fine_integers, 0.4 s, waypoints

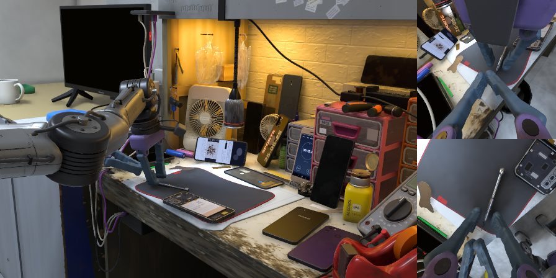R 662 -48 27, 20 -2 -98, -89 -42 -18, 21. L 643 7 36, 71 -56 -43, -62 -79 0, 0. Camera 111 -882 386, 63 73 -26, 76 -65 2
66230,-4828,2719,-25542,16424,-2807,2100,64346,718,3635,22627,-7822,14389,0

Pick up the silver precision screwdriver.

66026,-4822,3672,-24874,15423,-5132,2100,64339,719,3635,22625,-7822,14390,0
